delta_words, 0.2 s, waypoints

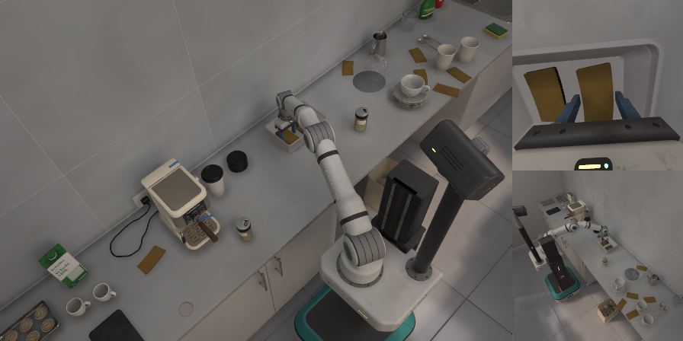R -9 1501 1322, -1 100 -1, -75 -1 -66, 65. Base. Camera 1534, -8 80 60, 99 11 0

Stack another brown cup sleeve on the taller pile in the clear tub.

R up 20 tipaway 0 open 9 B500500500
